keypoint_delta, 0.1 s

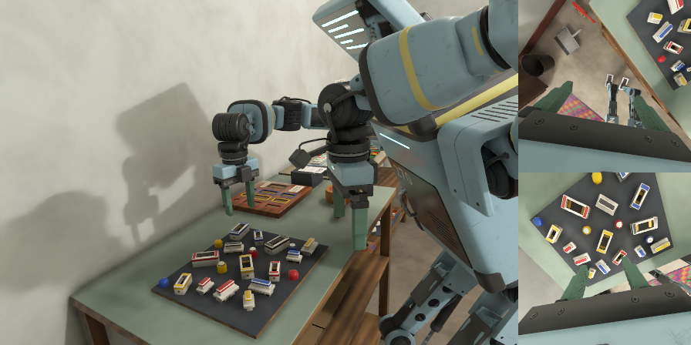R -79 334 784, 0 100 0, 77 0 64, 60. L 132 271 517, 0 100 0, -2 0 100, 110. Base. Camera 539, -3 30 95, 100 9 0

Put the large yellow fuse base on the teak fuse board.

R499538502503500517496500481 L500500500 B500500500
